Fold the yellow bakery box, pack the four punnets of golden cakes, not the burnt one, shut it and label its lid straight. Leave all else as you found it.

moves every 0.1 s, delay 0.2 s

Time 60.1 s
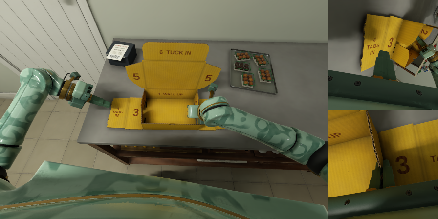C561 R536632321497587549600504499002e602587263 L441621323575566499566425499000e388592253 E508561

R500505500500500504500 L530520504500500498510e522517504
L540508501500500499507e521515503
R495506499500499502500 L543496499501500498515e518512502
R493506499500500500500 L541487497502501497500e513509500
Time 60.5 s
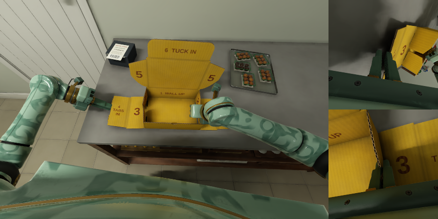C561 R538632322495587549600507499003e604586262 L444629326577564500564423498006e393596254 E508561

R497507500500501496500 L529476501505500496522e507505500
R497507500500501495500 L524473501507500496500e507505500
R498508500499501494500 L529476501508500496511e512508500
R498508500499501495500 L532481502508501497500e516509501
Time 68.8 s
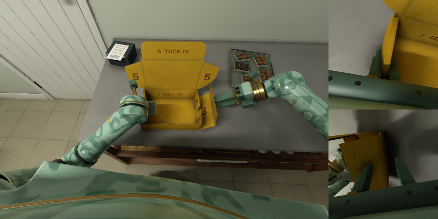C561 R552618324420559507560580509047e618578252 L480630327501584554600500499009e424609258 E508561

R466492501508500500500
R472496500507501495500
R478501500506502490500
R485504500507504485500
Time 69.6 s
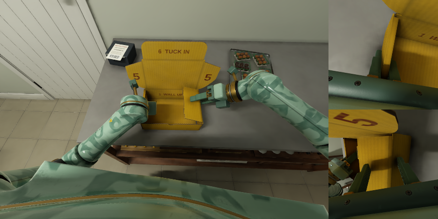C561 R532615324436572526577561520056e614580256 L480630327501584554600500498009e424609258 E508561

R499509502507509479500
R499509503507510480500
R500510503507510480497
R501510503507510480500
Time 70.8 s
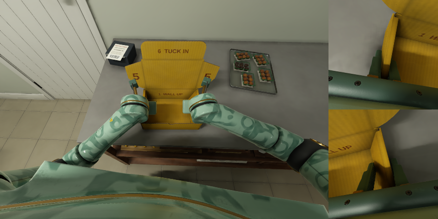C561 R535627327513582555599489493033e592591267 L480630328501584554600500499009e425610258 E508561

R510511499498501497490
R510511499498502497490
R509511499498502496490
R507511499497502495490 L501505500501500500500
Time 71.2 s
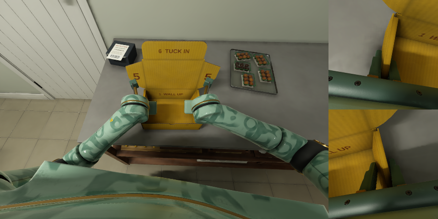C561 R536627327510582556599492493022e595591265 L480630328501584554600500499009e425610258 E508561

R507511499497502495490
R505511499497502495491
R503510500498502496493
R504510500498502497493
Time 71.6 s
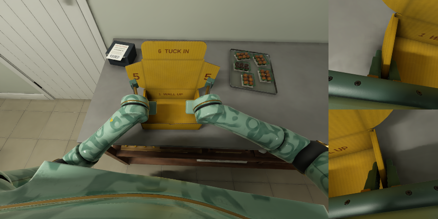C561 R537627327511582556599491494014e595590265 L480630328501584554600500499009e425610258 E508561

R504510500498503496493
hold
R504510499497503496500
R502510499497500501500
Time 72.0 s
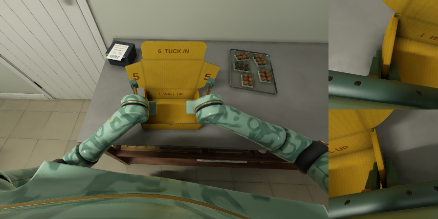C561 R537627327509582556600493495012e596590265 L480630328501584554600500499009e425610258 E508561

R501511499497497506500
R501514499497497504497e509496497
R502517499e502500499
R502520499e499502498
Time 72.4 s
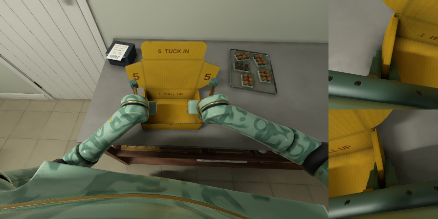C561 R537628327500582557600501499010e600588264 L480630328501584554600500499009e425610258 E508561

R502521499e500503497
R502518499
hold
hold
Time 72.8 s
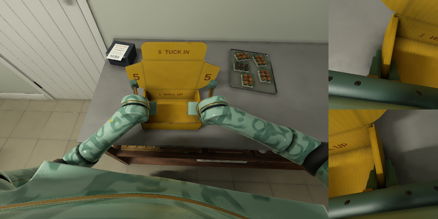C561 R537630327501583556600500499010e600588264 L480630328501584554600500499009e425610258 E508561

hold
R502513500
R501510500499499500496 L501503500
R500504500 L501501501
R499501508 L501499509
R499500522 L501499523e498495518
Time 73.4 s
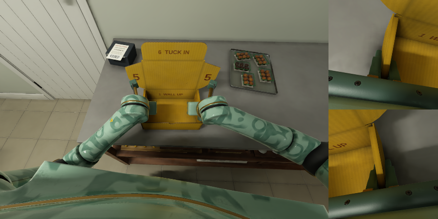C561 R537630326501583555600500499009e600588264 L480630327500584554600500499009e425610258 E508561

R499500532 L501499533e500492526
R499500535 L501499536e501491527
R499500534 L501499535
R499500534 L501499535
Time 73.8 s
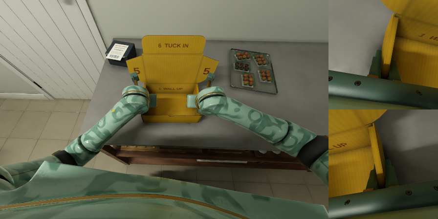C561 R537630335501584555600500499009e598587267 L480630337501584554600500499009e425608264 E508561

R498500527499500500510 L501498528501500499510
R498500513499500500509 L501498514
R500500503 L500500503
hold
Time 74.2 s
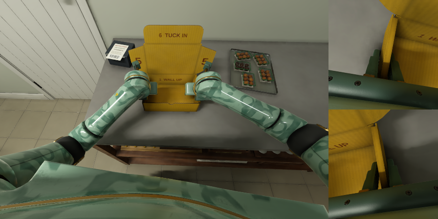C561 R536630348501584554600499499019e592584274 L480630350501584554600499499019e428604274 E508561

R500495499499499501508 L499495498499500500507
R500487498497499500500 L499484497495500500500
R500476497492500500500 L500472496490500501500
R500466496486500500500e497478520 L500462495484499501500e543496515
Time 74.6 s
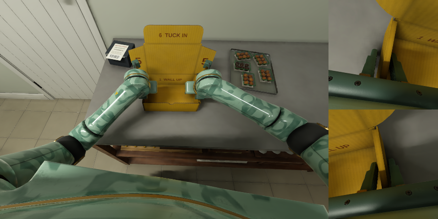C561 R536629348500585553600500500026e592584274 L480628349501585553600499499026e428604274 E508561

R501461495483500500504 L498459494482502501507e556493514
R508468492485503500500 L492468495486510501500e544494508
R515477489488505500500 L486479495492517500500e508495509
R519481488489506500506 L482484495495521500507e460489521
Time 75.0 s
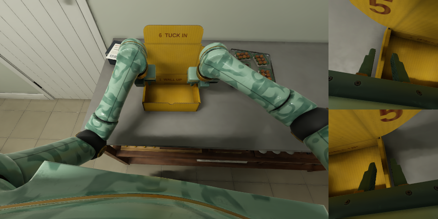C561 R537614346501594535600500498030e592574282 L479612347503595532600499493033e447603279 E508561

R527486485492509500500 L476488494498528500500e435487519
R539493481497513500507 L468493493500536499508e432488506
R548497476500516500500 L465495491503542498500e435489495
R551498475500517500506 L465495490504544497507e437485490
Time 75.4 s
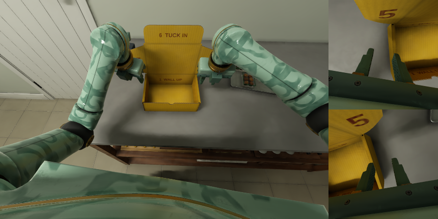C561 R549608339504597525599500485043e601568280 L469607345515596526589498454048e427598284 E508561

R550499475499516500500 L464496490504544497500e449486488
R550498476500516500507 L463496491504543497500
R551498475500517500500 L474497493503531498500
R551498475500517500506 L489498497501514499500
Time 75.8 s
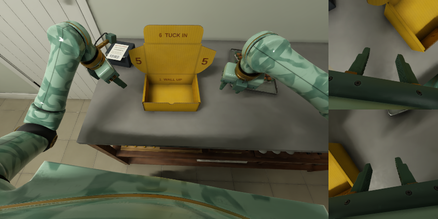C561 R567607331509597524594500466056e612566271 L456605342531593518551499414055e409594281 E508561

R550499475500516500500 L498500499
R550499475500516500507
R549498475500516500500
R548498475500516500500
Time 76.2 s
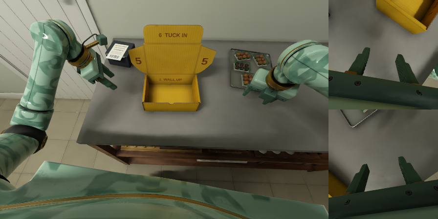C561 R590606319515597521581500442069e628559252 L451605341536593512533500406055e403592279 E508561

R535498482499512500500
hold
R502500499
R499500500500500499500
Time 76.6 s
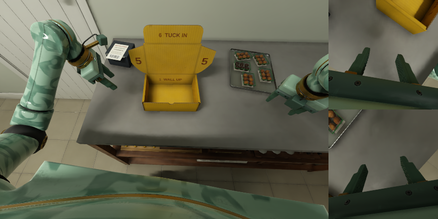C561 R604605312518597518571500429069e633553241 L451605341536593513533500406055e403592280 E508561

R500500499
hold
hold
hold
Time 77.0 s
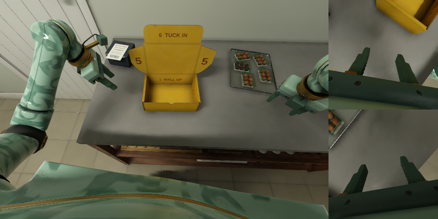C561 R605605311519596518571500429069e633553241 L451605341536593512533500406055e403592279 E508561

hold
R500499500
hold
R500499499
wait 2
B500499502
B500495509
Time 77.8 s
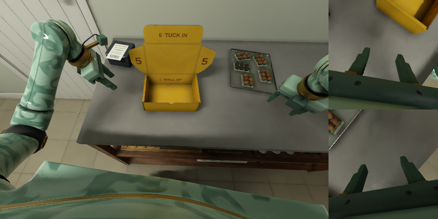C561 R605605311519596518571500429069e633553241 L451605341536593512533500406055e403592279 E508561

B500487522
B500479537
B500472550
B500466561
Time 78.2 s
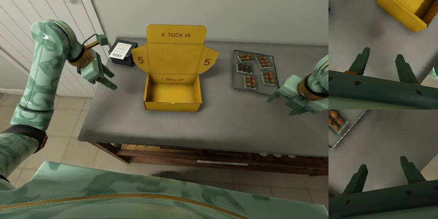C561 R605605311519596518571500429069e633553239 L451605341536593512533500406055e403592281 E508561

B500461568
B501458574
B501457576
B501457575
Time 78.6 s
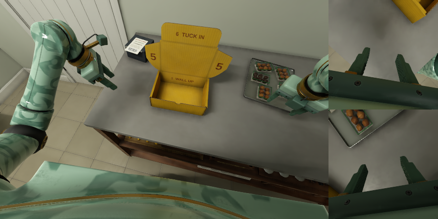C561 R605605311519596518571500429069e633553241 L451605341536593513533500406055e403592279 E508561

B501459572
B501463565
B501468556
B500474545
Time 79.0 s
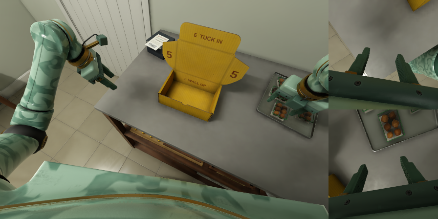C561 R605605311519597518571500429069e633553241 L451605341536593513533500406055e403592279 E508561

B500482532
B500490518
R499499500
hold
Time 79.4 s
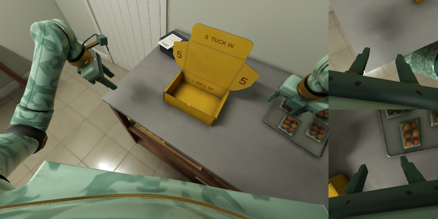C561 R604605311519597518571500429069e633553240 L451605341535593513533500406055e403592280 E508561

hold
hold
hold
R521501490
R542503480
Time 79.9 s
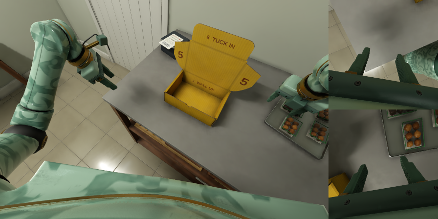C561 R605605311519596518571500429069e633553241 L451605341536593512533500406055e403592279 E508561

R552505475500501501500
R550508479
R541521492
R530532504
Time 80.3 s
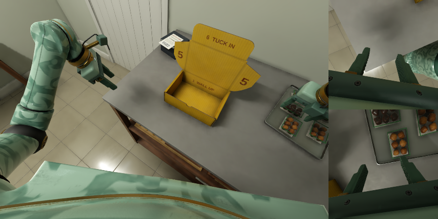C561 R618606305518597518570500429069e636546229 L451605341536593513533500406055e403592279 E508561

R516526506
R505510502
hold
hold
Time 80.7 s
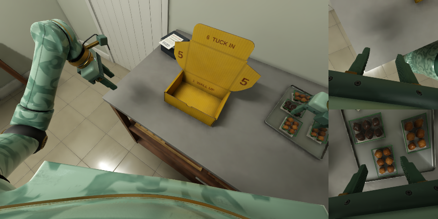C561 R632616304518597518570500429069e637545226 L451605340536593512533500406055e403592279 E508561

hold
hold
R498514498
R497528497
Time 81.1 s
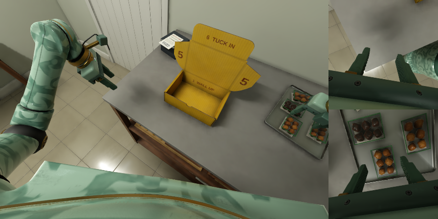C561 R632617304518597518570500429069e637545226 L451605341535593512533500406055e403592279 E508561

R498531498
R499525499
R499514499
hold
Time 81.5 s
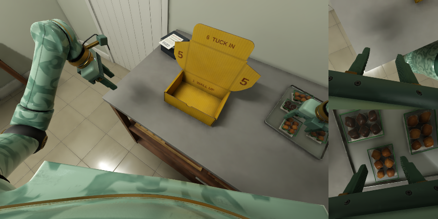C561 R631625303518597518570500429069e636549227 L451605341536593512533500406055e403592279 E508561

hold
R500499500500501500497
R500499500500501500496
hold
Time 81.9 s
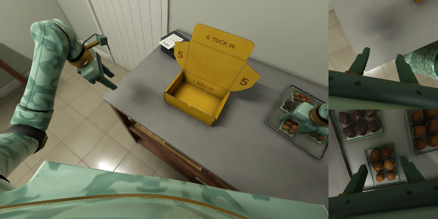C561 R631629303518597518570500429069e636550228 L451605341536593512533500406055e403592279 E508561

R500500499500499500497
hold
R500500500500500500497
R500499500
